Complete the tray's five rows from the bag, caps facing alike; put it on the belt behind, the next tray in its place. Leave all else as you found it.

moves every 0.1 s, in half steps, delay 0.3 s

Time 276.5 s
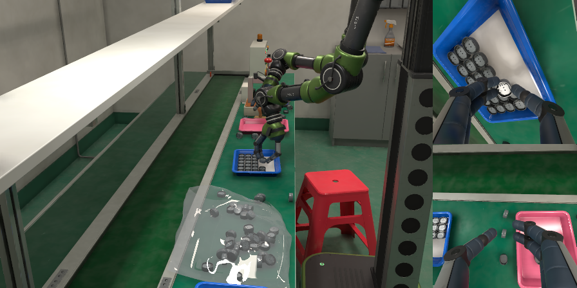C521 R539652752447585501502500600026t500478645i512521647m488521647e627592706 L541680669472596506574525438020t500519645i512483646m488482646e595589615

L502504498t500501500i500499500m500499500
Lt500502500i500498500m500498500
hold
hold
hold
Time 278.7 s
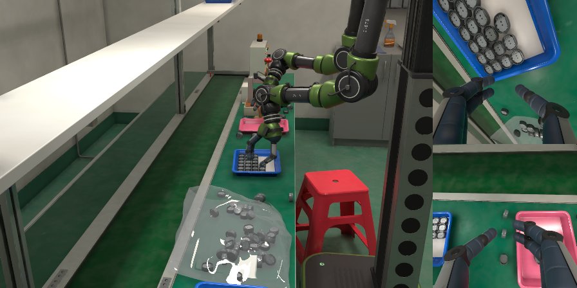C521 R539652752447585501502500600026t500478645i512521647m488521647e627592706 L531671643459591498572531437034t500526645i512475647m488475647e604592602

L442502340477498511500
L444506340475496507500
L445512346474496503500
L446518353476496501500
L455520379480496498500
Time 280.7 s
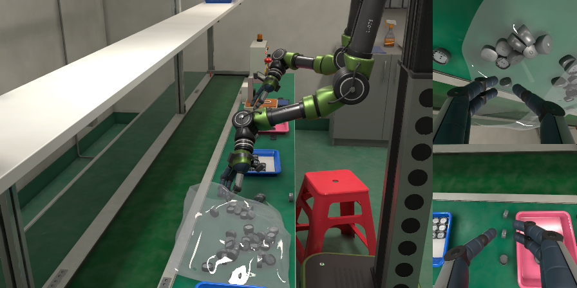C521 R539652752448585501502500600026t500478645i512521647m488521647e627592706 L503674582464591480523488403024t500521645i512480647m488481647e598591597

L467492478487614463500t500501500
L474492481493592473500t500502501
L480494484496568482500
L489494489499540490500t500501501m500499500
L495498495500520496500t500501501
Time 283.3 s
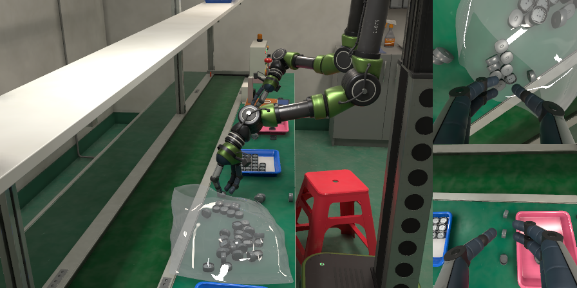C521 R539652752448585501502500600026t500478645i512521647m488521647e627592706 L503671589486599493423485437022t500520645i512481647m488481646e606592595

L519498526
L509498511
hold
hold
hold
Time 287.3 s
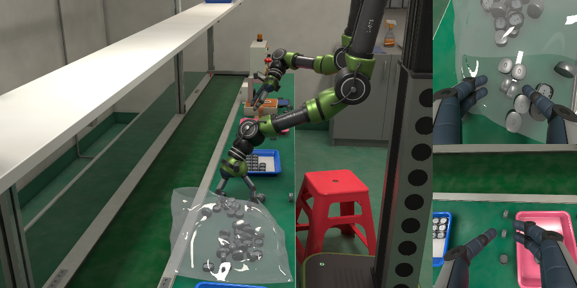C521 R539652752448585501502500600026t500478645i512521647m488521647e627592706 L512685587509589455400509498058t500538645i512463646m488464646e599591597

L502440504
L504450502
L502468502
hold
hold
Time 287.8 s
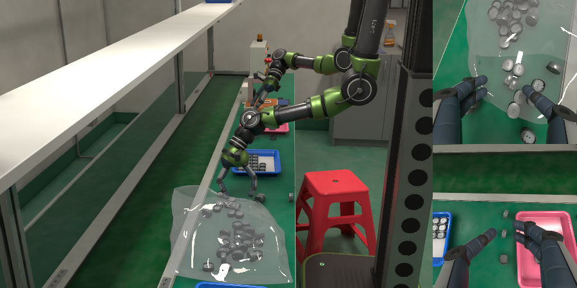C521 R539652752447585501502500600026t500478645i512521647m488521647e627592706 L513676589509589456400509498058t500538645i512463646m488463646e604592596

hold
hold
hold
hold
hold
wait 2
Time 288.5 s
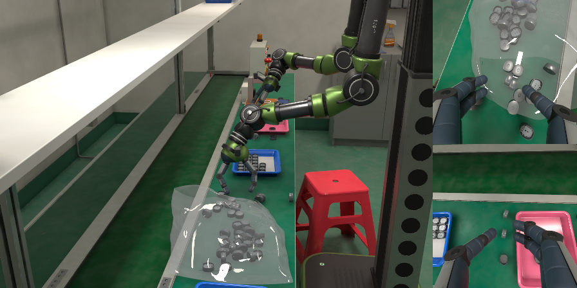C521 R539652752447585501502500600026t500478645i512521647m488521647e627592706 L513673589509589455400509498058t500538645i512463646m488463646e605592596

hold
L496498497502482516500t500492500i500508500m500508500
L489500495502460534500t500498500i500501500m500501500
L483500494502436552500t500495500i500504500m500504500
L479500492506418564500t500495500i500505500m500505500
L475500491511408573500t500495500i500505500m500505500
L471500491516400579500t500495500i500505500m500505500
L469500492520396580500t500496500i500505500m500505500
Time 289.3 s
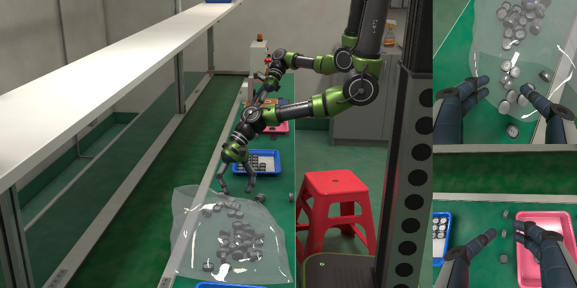C521 R539652752447585501502500600026t500478645i512521647m488521647e627592706 L511673588503591458403491475051t500534645i512466647m488466646e605592596

L469500492526394579500i500503500m500502500
L471502491532394577500i500503500m500503500
L471502489535394576500t500497500
L471500489541394574500t500499500m500501500
L471500489547394571500t500501500
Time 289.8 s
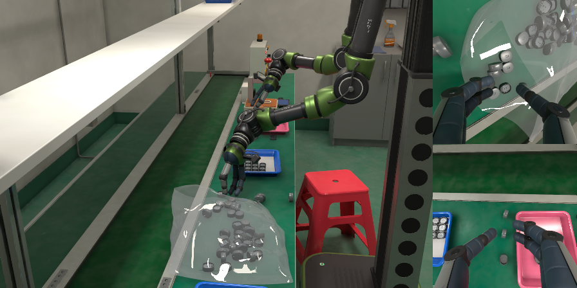C521 R539652752448585501502500600026t500478645i512521647m488521647e627592706 L505673587481592465456460419037t500527645i512473647m488473646e599591598

L472500489553398568500t500501500
L472502489554404562500
L479502492548422551500
L485500494539442538500
L491498495523464523500
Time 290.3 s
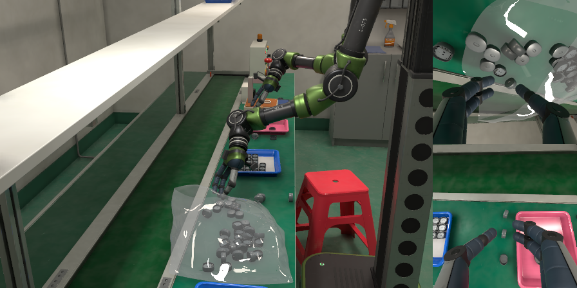C521 R539652752448585501502500600026t500478645i512521647m488521647e627592706 L499674586459587472538488408035t500527645i512474647m488474646e591590600

hold
hold
hold
hold
L502516502502496500500
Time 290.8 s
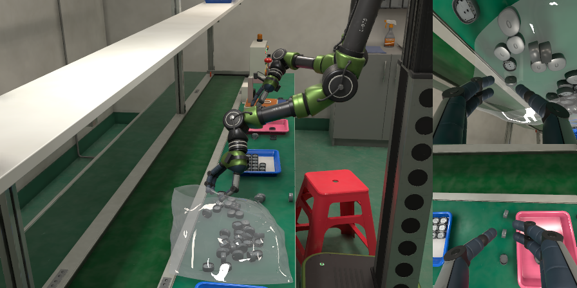C521 R539652752447585501502500600026t500478645i512521647m488521647e627592706 L496674585450582474565516426035t500527645i512474647m488474646e590590599

L502534502502492500500
L502548502502490500500
L502550502502492502500
L502542502
L502530500
L502516500
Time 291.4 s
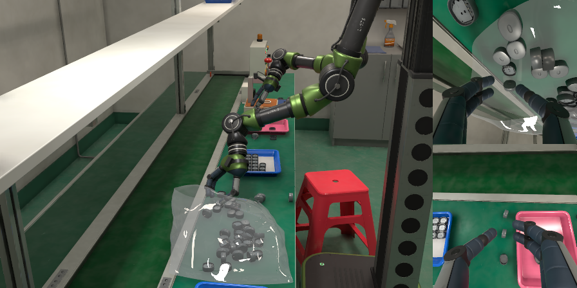C521 R539652752447585501502500600026t500478645i512521647m488521647e627592706 L496678585450583473568517428035t500527645i512474647m488474646e587589599

hold
hold
Lt500496500i500504500m500504500
Lt500495500i500505500m500505500
Li500505500
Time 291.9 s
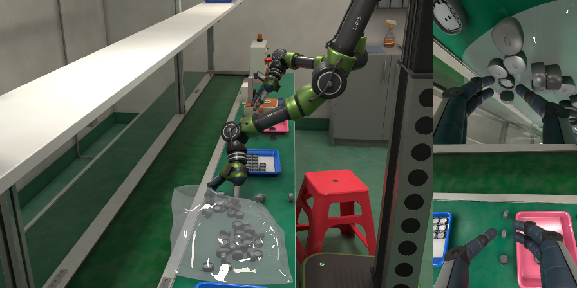C521 R539652752448585501502500600026t500478645i512521647m488521647e627592706 L496684585450582472569518430035t500527645i512474647m488474646e582587600

Lt500495500i500505500m500505500
Lt500498500i500502500m500501500
Lt500495498i500504499m500503499
Lt500492497i500506498m500505498
hold
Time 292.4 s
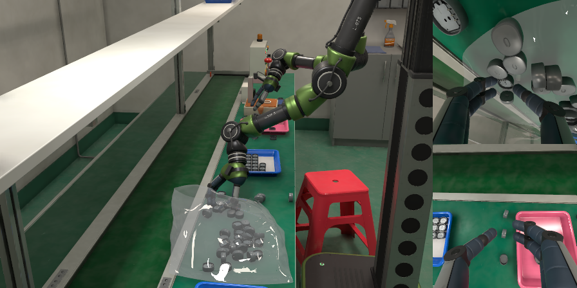C521 R539652752448585501502500600026t500478645i512521647m488521647e627592706 L496685585451582473569518430025t500521646i512479647m488480646e582587600

Li500508498m500505499
hold
Li500509497
Li500510497
hold
hold
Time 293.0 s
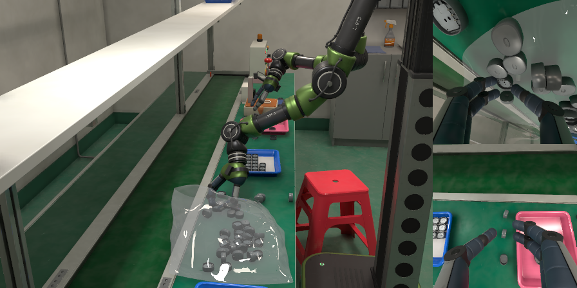C521 R539652752448585501502500600026t500478645i512521647m488521647e627592706 L496685585451582473569518430019t500518644i512479647m488486645e582587600

L502486500
L502472498
L502452498
L502436498
L502436500
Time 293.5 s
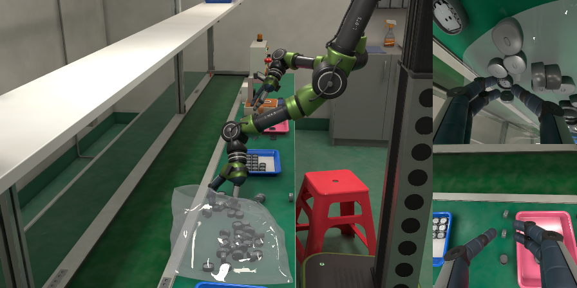C521 R539652752448585501502500600026t500478645i512521647m488521647e627592706 L496684585451582473569518430019t500519644i512479647m488486645e582588600

L502446500
L502466500
hold
L500492498
hold
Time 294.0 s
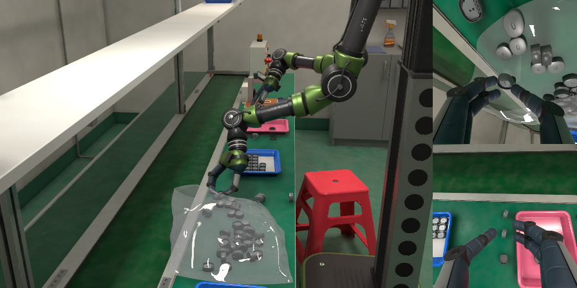C521 R539652752447585501502500600026t500478645i512521647m488521647e627592706 L496673585451583473569518430019t500519644i512479647m488486645e589590599

hold
L502498500
L510498517502498502500
L526496545504496503500
L542496582507494505500
L558494610509492507500
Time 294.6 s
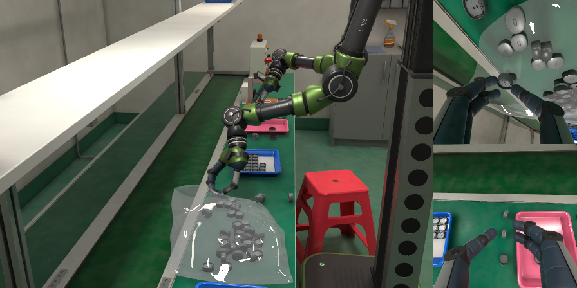C521 R539652752448585501502500600026t500478645i512521647m488521647e627592706 L496671585451582473569518430019t500519644i512479647m488486645e590590599

L566494631509490509500
L573496638511488509500
L574498644511488509500
L574500644511488507500
L574500644511488505500
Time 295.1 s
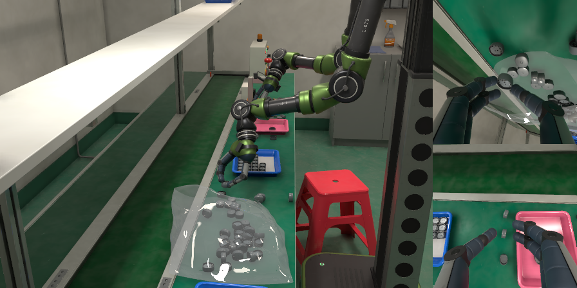C521 R539652752448585501502500600026t500478645i512521647m488521647e627592706 L505671603448581474572524435019t500519644i512479647m488486645e596591600

L572500644510488503500
L574500644512488501500
L574500646512488501500
L574502646510486501500
L574506646510486499500
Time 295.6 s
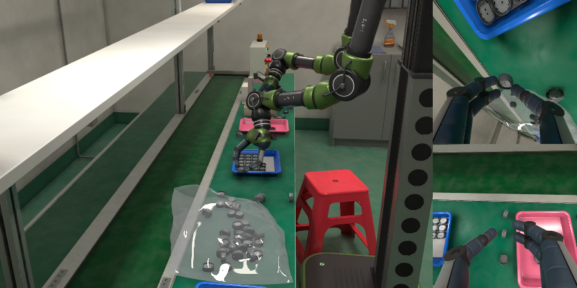C521 R539652752448585501502500600026t500478645i512521647m488521647e627592706 L520671632447581474576532443019t500519644i512479647m488486645e599591604

L572514642510486497500
L567524635509486495500
L559530618507488495500t500495499i500511496
L548528593505490495500
L534520560
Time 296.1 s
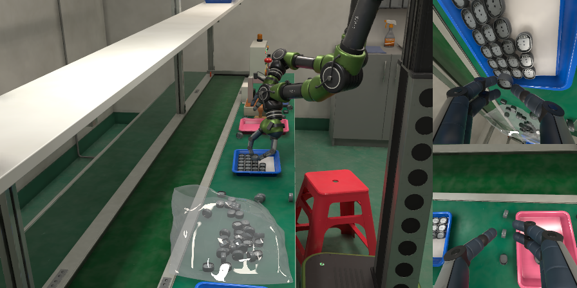C521 R539652752448585501502500600026t500478645i512521647m488521647e627592706 L534672661449582475580535452019t500519644i512479647m488486645e596588616

L518510532504496498500
R502498496
hold
hold
L502498498
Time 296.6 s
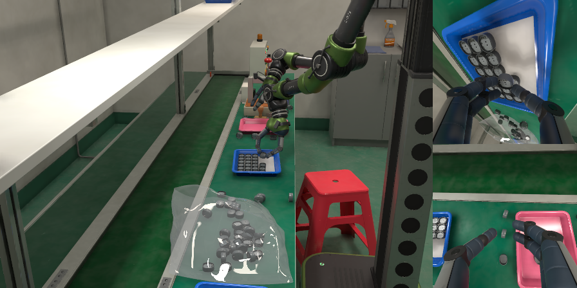C521 R539652752448585501502500600026t500478645i512521647m488521647e627592706 L542677676452584474584535458019t500519645i512480646m488486645e591582632

hold
hold
L500510498498498502500
L500520498494498503500
L500530500494498503500
L500530500494498503500
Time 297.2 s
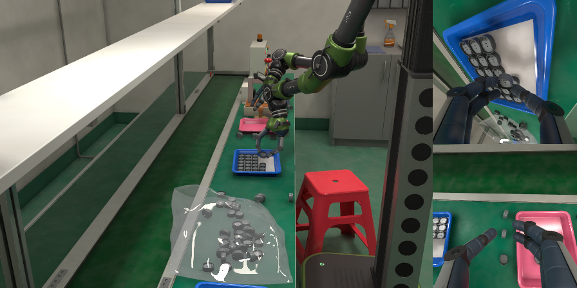C521 R539652752447585501502500600026t500478645i512521647m488521647e627592706 L542677676452584474584535458019t500519645i512480646m488486645e591582632

L502524500
L502516498t500495499i500507498
Lt500498500i500502500
Lt500501500i500499500m500499500
Lt500502500i500498500m500498500
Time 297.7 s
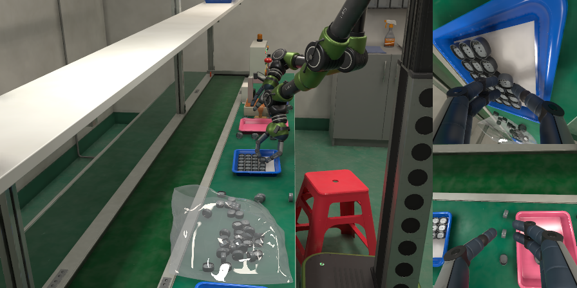C521 R539652752448585501502500600026t500478645i512521647m488521647e627592706 L542682676451582470584535458019t500519645i512480646m488486645e587577640

Lt500503499i500498499m500497500
Lt500502500i500498500m500497500
hold
Lt500501500i500500501m500495501
Lt500501500m500495501
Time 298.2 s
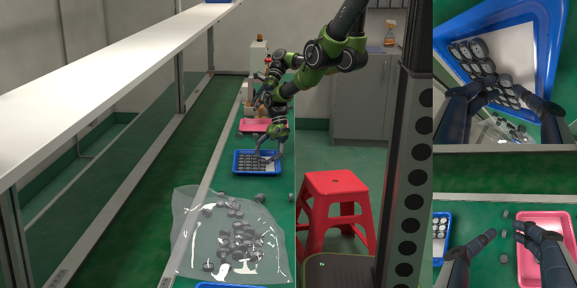C521 R539652752447585501502500600026t500478645i512521647m488521647e627592706 L542683676451582471584535458024t500522645i512478646m488484645e586575642

Lm500495501
Lm500497501
Li500499500m500498501
hold
hold
L502486498m500499500
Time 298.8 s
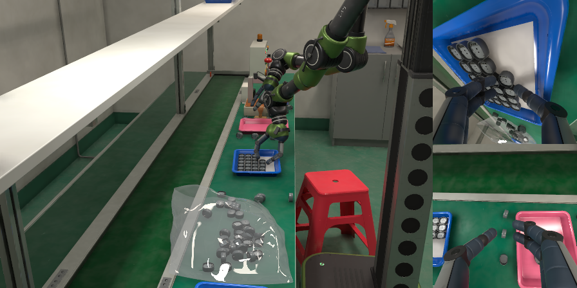C521 R539652752447585501502500600026t500478645i512521647m488521647e627592706 L542683676451582471584535458029t500524645i512477647m488478646e586575642

L499472494502498502500t500503500i500497499m500497500
L493456477509490505500
L482448454518480512500i500498500
L468448417533464520500
L454452385546448527500m500499500
L445462360556436531500
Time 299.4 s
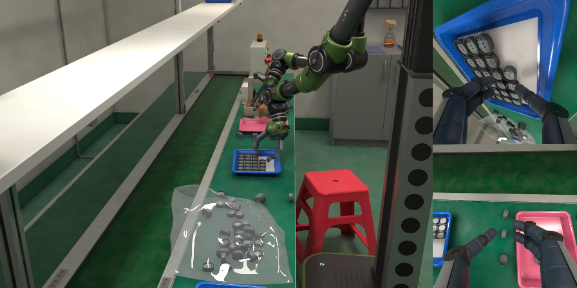C521 R539652752447585501502500600026t500478645i512521647m488521647e627592706 L541679675451582471585537461034t500526645i512475646m488475646e589580636

L439474346562430533500
L436484339566428532500
L434492337568428532500
L434496337568430530500
L434498337570430530500
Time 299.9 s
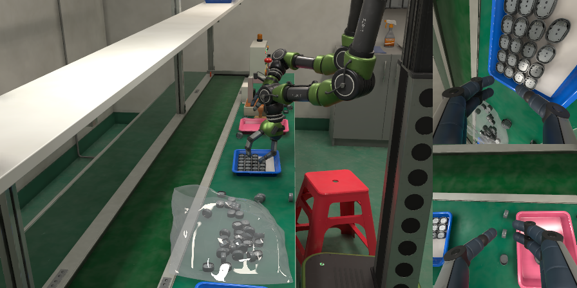C521 R539652752447585501502500600026t500478645i512521647m488521647e627592706 L531672652447582480582556509035t500527645i512474647m488474646e602591605

L434500337570430528500
L434504337572428526500
L436514341571430522500
L437524348569434520500
L446528372558444517500
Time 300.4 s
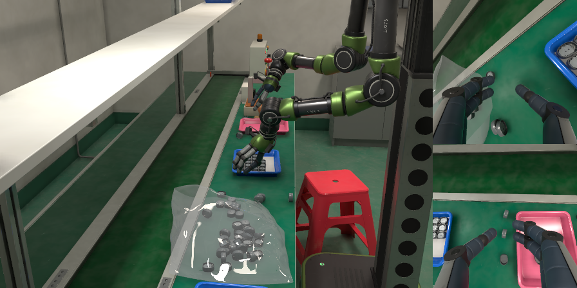C521 R539652752447585501502500600026t500478645i512521647m488521647e627592706 L517671621440579492553548570035t500527645i512474647m488474646e620592592

L460526400546458513500
L476516438527474507500
L490508467515486504500
hold
hold
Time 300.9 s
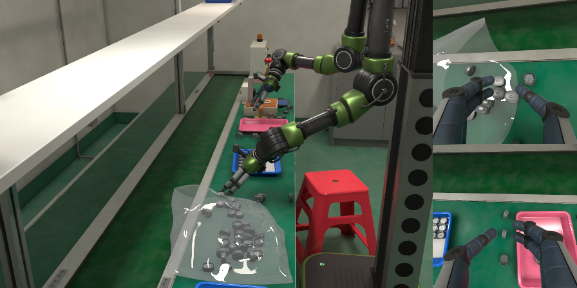C521 R539652752448585501502500600026t500478645i512521647m488521647e627592706 L506676596433575500517515597035t500527645i512474647m488474646e616592595

hold
hold
L480508498500488498500
L462518499502480496500
L456532499502478496500
L466540498502482496500
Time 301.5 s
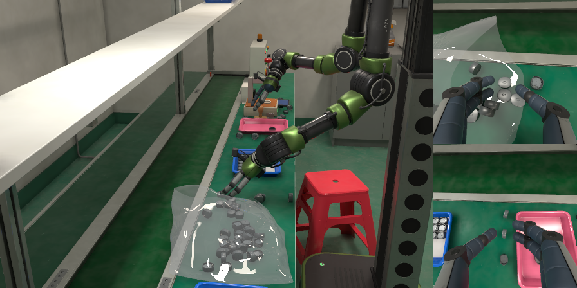C521 R539652752447585501502500600026t500478645i512521647m488521647e627592706 L505676593433574500513511599035t500527645i512474647m488474646e613592595

L484540498
L494530499
L500516500
hold
hold
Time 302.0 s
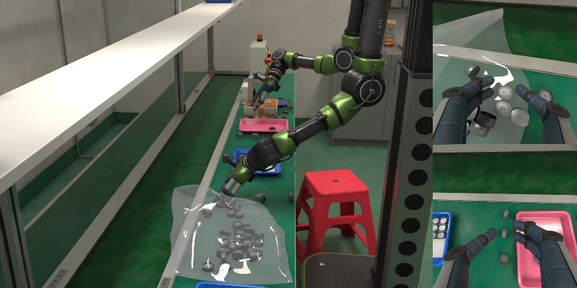C521 R539652752448585501502500600026t500478645i512521647m488521647e627592706 L498683593435576493501510599035t500527645i512474647m488474646e606592593

Lt500497500i500504500m500504500
Lt500496500i500505500m500505500
Li500505500
Lt500496500i500505500m500505500
Lt500500501i500501500m500501500
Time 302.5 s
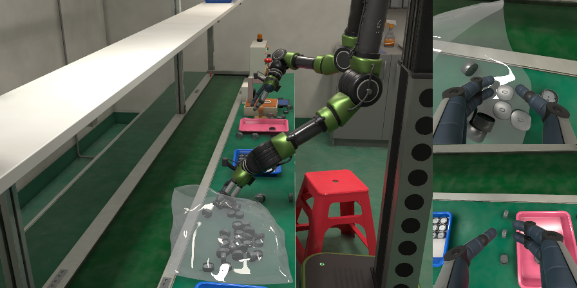C521 R539652752447585501502500600026t500478645i512521647m488521647e627592706 L498685593435576493501510599035t500526645i512475647m488474646e604592593

Lt500497499i500503499m500503499
Lt500494498i500504498m500505498
Lt500492497i500505498m500506498
hold
Li500503499m500508498
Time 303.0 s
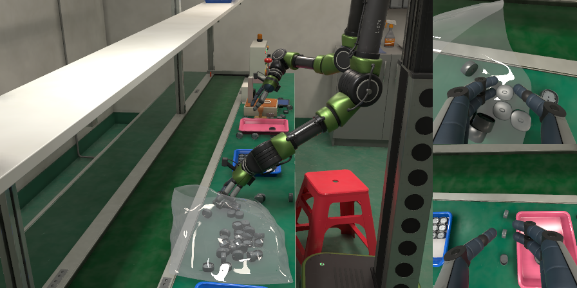C521 R539652752447585501502500600026t500478645i512521647m488521647e627592706 L498685593435576493501510599027t500523646i512480647m488479647e604592593

Li500502500
hold
hold
L502488498
L502474500
L502452500
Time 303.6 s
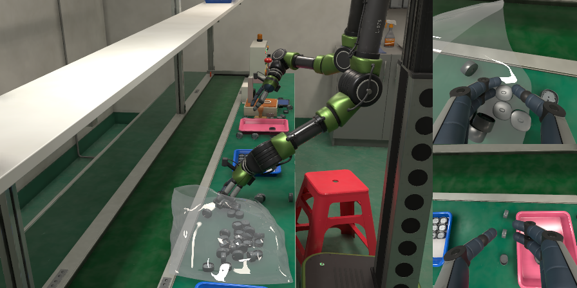C521 R539652752448585501502500600026t500478645i512521647m488521647e627592706 L498685593435576493501510599021t500520644i512486645m488478646e604592593

L502438500
L502436500
L502444500
L502464500
hold
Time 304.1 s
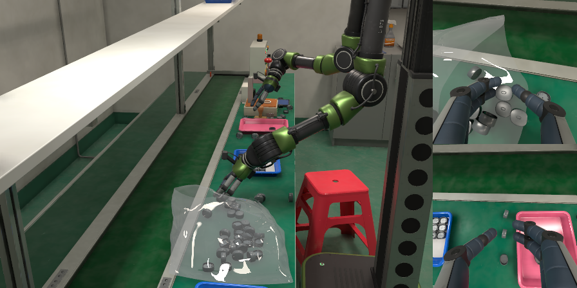C521 R539652752448585501502500600026t500478645i512521647m488521647e627592706 L498678593435576493501510599021t500520644i512486645m488478646e608592594

hold
hold
L502498498500500502500
hold
hold
hold
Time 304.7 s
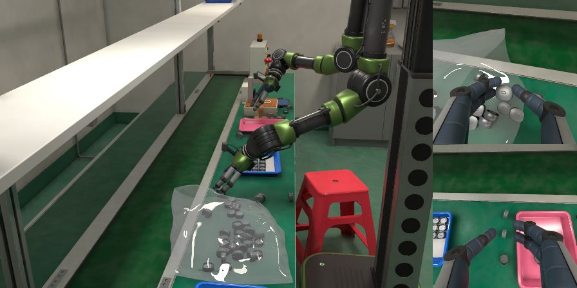C521 R539652752448585501502500600026t500478645i512521647m488521647e627592706 L498672593435576493501510599021t500520644i512486645m488478646e611592595

L508500517482520488500t500495499
L518500536465540474500t500496499i500499500
L527498555449564460500m500507498
L536500564440580451500t500497499
L538500568437592445500
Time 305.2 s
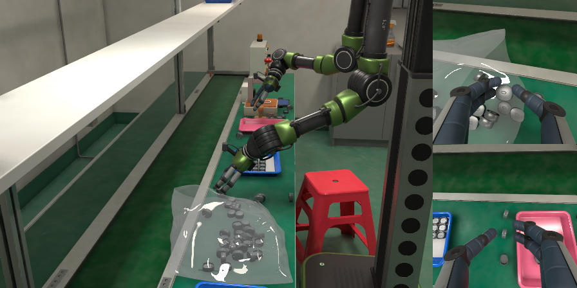C521 R539652752447585501502500600026t500478645i512521647m488521647e627592706 L498672593435576493502512599021t500520644i512486645m488478646e611592595

L541500570438598441500t500497500
L539504572446604438500i500499501
L539510572452606435500
L537518572460608434500
L536524568468606435500t500496499i500501500
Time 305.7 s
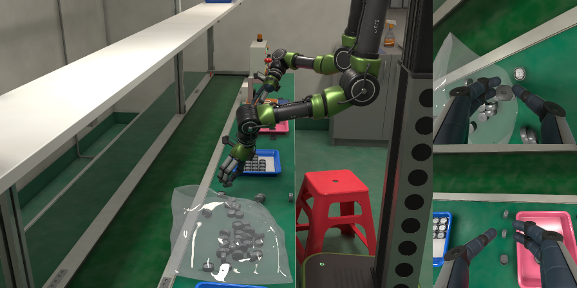C521 R539652752448585501502500600026t500478645i512521647m488521647e627592706 L505673606456589489558537572022t500521645i512485645m488479646e602592595

L532532561477594442500
L528536551484576452500
L520540536492550467500
L513538521496528480500
L507530511
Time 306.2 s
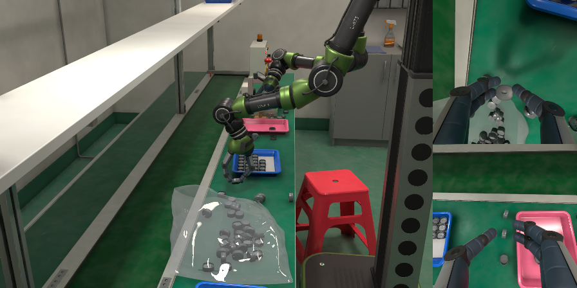C521 R539652752448585501502500600026t500478645i512521647m488521647e627592706 L513677619486598483599514503022t500521645i512485646m488479646e579586605

L505520505502504498500
L503510508506500499500
L501506510510500501500
L499502512516500502500
L499502512519500504500t500497499m500505499
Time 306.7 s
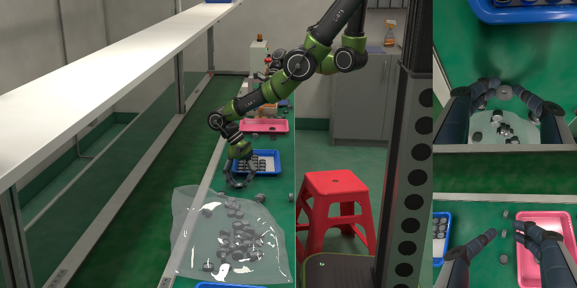C521 R539652752448585501502500600026t500478645i512521647m488521647e627592706 L515685624497598481598499480022t500521645i512485646m488479646e563577614

L501500506516500502500t500499500m500501500
Lt500501500i500499500m500499500
L502500500t500503500i500497500m500497500
L502500500t500504500i500496500m500496500
Lt500505500i500495500m500495500
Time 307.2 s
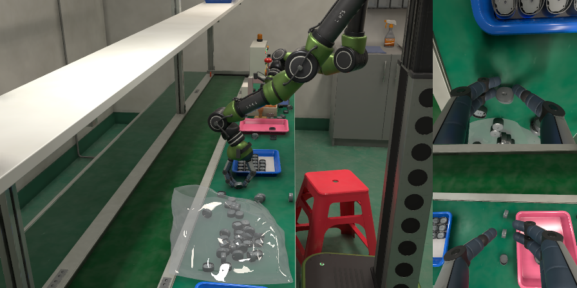C521 R539652752447585501502500600026t500478645i512521647m488521647e627592706 L515686627496599490598502480022t500521645i512485646m488479646e565578612

Lt500507500i500488501m500493500
Lt500506500i500489501m500495500
hold
Lt500502500
Li500498500
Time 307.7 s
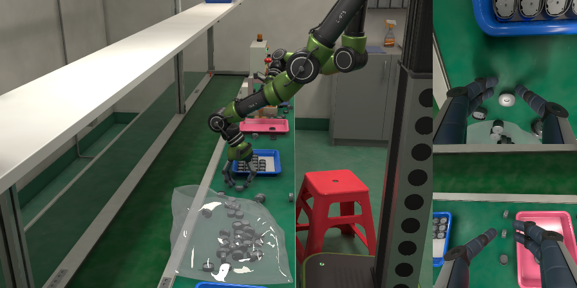C521 R539652752448585501502500600026t500478645i512521647m488521647e627592706 L515686627496600492598502480033t500527645i512479646m488474646e566579611

hold
Li500499500
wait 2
L499492490
L496488480
L494484470
L492484467
L478486468
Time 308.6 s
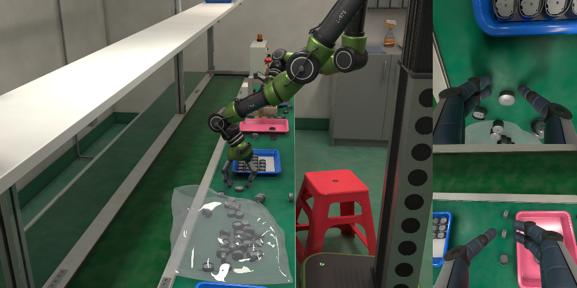C521 R539652752448585501502500600026t500478645i512521647m488521647e627592706 L515686627496600492598502480043t500531645i512470646m488471646e566579611

L466492472
L467496490
L473498507
L487496522
L493494527
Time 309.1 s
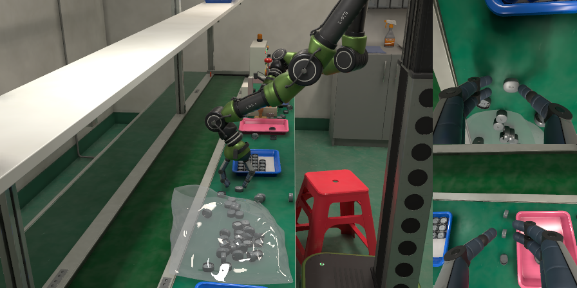C521 R539652752447585501502500600026t500478645i512521647m488521647e627592706 L512683621496600492598502480043t500531645i512470646m488471646e565579609

L499492528
L499490528
L501478524500502500500
L502466518500510500500
L507458511502530498500
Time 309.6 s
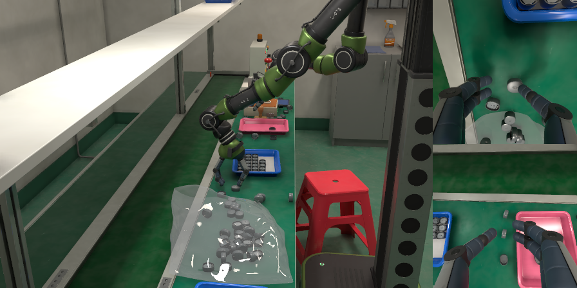C521 R539652752448585501502500600026t500478645i512521647m488521647e627592706 L508683625496600492598502480043t500531645i512470646m488471646e558574612

L515462508503556496500t500496500i500504500m500504500
L521472506505588493500t500495500i500505500m500505500
L525482503507610491500
L527490503507624491500i500502500m500502500
L526492501505624493500t500495499i500504499m500504499
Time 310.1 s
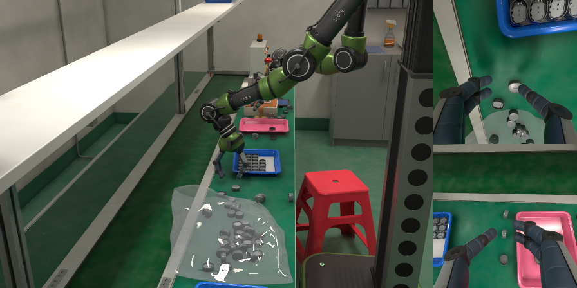C521 R539652752448585501502500600026t500478645i512521647m488521647e627592706 L508677629496600493595502467043t500530645i512471646m488471646e564578612

L524494501505606495500t500498500i500501500m500501500
L520496500504580498500t500495499i500504499m500504499
L512498499502548500500t500501501i500499501m500499501
hold
hold
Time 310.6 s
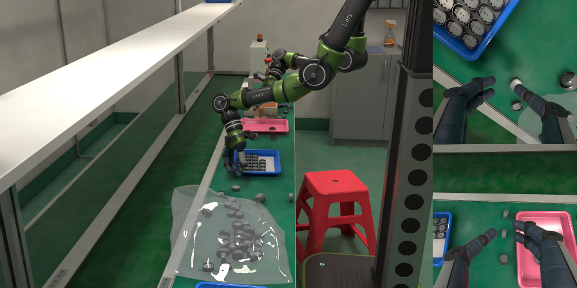C521 R539652752448585501502500600026t500478645i512521647m488521647e627592706 L513675630499600500544501410030t500524645i512477646m488477646e578584611

L502498500
L502498500500502500500t500501500
hold
hold
hold
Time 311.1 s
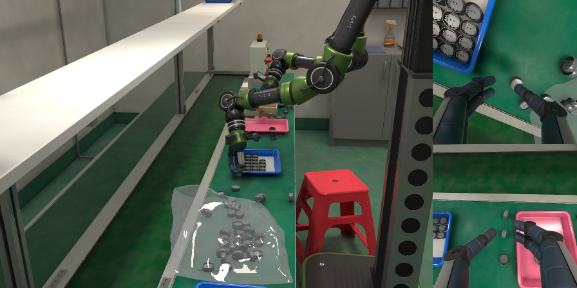C521 R539652752448585501502500600026t500478645i512521647m488521647e627592706 L514675630499600502524502403032t500525646i512476647m488476647e582586610

L503504488501496524500
L503508477500492550500
L506516465499490579500
L505518461499488593500
L504526463500490587500
